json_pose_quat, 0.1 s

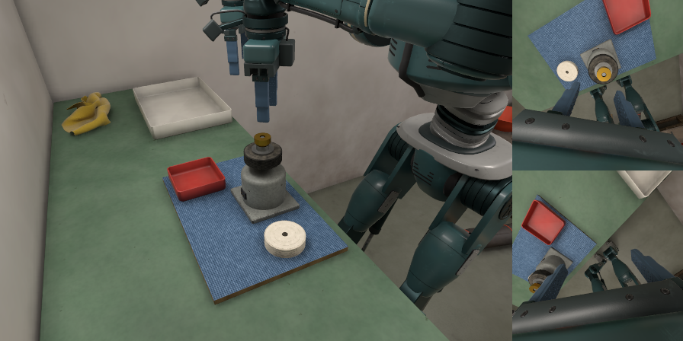R 403 -257 247, -1 0 -100, -58 -81 0, 110. L 452 -16 237, -1 0 -100, -61 -79 1, 60. Base. Camera 703 500 489, -33 -76 -56, -91 42 -3
{"right": {"position": [0.403, -0.257, 0.247], "rotation": [0.000, 0.952, -0.305, -0.006], "gripper": 0.110}, "left": {"position": [0.452, -0.016, 0.237], "rotation": [0.002, 0.946, -0.324, -0.005], "gripper": 0.060}, "base": [0.000, 0.000, 0.000]}

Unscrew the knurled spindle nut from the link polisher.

{"right": {"position": [0.421, -0.271, 0.246], "rotation": [0.000, 0.934, -0.358, -0.006]}, "left": {"position": [0.456, -0.026, 0.235], "rotation": [0.002, 0.938, -0.347, -0.002]}}
